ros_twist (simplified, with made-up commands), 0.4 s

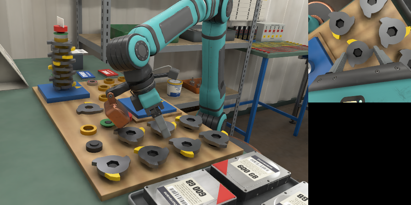R 539 462 902, -45 6 -89, 14 99 0, 81. Camera 833 1107 1255, -35 -86 -38, -93 35 8

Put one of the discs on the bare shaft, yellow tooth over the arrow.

twist: {linear: {x: 0.004, y: -0.003, z: 0.089}, angular: {x: -0.01, y: -0.02, z: -0.02}}
gripper: {position: 0.067}
